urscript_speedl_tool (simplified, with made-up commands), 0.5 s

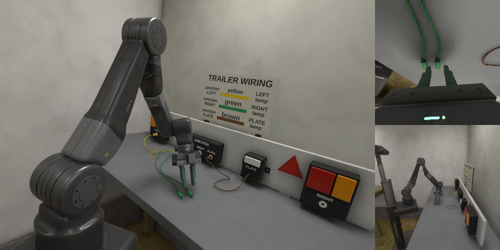R 55 390 678, 22 91 -37, 86 0 51, 31. Base. Camera 436, 3 23 97, 99 -12 0

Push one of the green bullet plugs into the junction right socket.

speedl(in_tool([-0.001, 0.000, 0.058, 0.01, 0.00, 0.02]), a=5)
rq_move(182)
set_base([0.000, 0.000, 0.000])
